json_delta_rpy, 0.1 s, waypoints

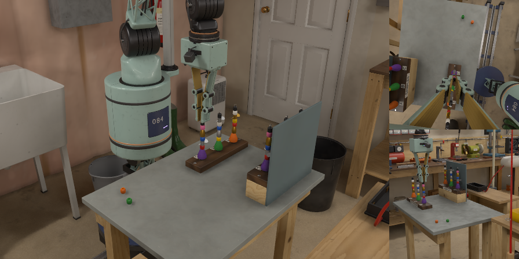R 561 -187 187, 0 0 -100, -100 -1 0, 9. Camera 1332 -1043 682, -62 66 -43, 73 69 1

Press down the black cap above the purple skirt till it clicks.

{"arm": {"position": {"x": 0.1, "y": 0.0, "z": -16.4}, "rotation": {"roll": -0.1, "pitch": -0.1, "yaw": 0.4}}}
